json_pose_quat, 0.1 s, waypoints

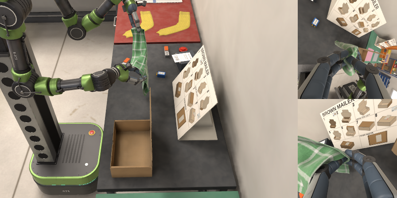R 546 -111 206, 84 24 -48, 10 -95 -30, 0, tips 0 -7 145, 12 2 147, -12 1 146. L 525 81 358, 30 -54 -79, 21 -77 61, 0, tips 0 5 145, 12 -6 147, -12 -2 147. Base. Camera 583 -1199 1151, -1 70 -71, 100 0 -1
{"right": {"position": [0.546, -0.111, 0.206], "rotation": [0.157, -0.860, 0.030, -0.485], "gripper": 0.000, "thumb": [0.000, -0.007, 0.145], "index": [0.012, 0.002, 0.147], "middle": [-0.012, 0.001, 0.146]}, "left": {"position": [0.525, 0.081, 0.358], "rotation": [0.308, 0.934, 0.146, 0.110], "gripper": 0.000, "thumb": [0.000, 0.005, 0.145], "index": [0.012, -0.006, 0.147], "middle": [-0.012, -0.002, 0.147]}, "base": [0.000, 0.000, 0.000]}

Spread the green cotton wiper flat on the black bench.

{"right": {"position": [0.559, -0.138, 0.254], "rotation": [0.163, -0.902, 0.093, -0.388], "thumb": [0.000, 0.019, 0.130], "index": [0.012, -0.019, 0.135], "middle": [-0.012, -0.019, 0.135]}, "left": {"position": [0.546, 0.098, 0.341], "rotation": [0.284, 0.937, 0.158, 0.126], "thumb": [0.000, -0.020, 0.130], "index": [0.012, 0.015, 0.136], "middle": [-0.012, 0.018, 0.135]}}
